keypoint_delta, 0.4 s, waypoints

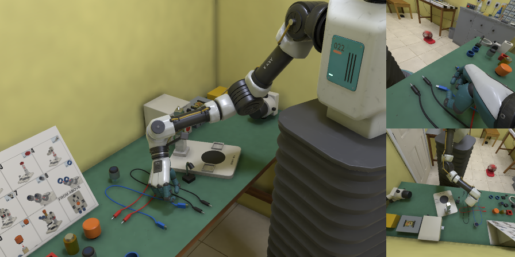R -86 814 933, 38 92 -11, -27 0 -96, 8, tips 17 30 106, 18 64 108, 6 43 75, -10 40 66, -21 39 60. Base. Camera 1570, -2 51 86, 100 4 0

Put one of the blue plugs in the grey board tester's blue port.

R507533432509486559516498568t500501501i500499500m501500501r499500500l500500500 B500500500
